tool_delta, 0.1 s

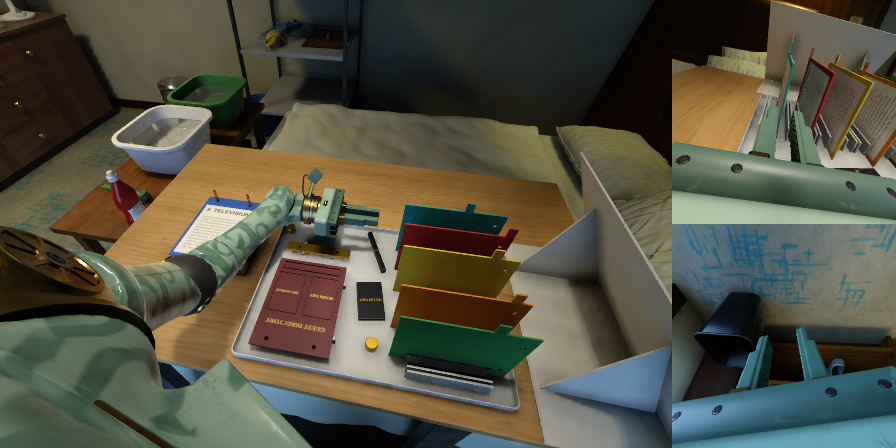R 313 905 -397, 38 91 -18, 4 18 98, 30. L 82 477 481, 98 0 -18, -18 1 -98, 15. Base. Head 39 46. Camera 1360, 0 72 70, 100 0 0

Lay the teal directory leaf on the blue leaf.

L499500507 B500500500 E499500
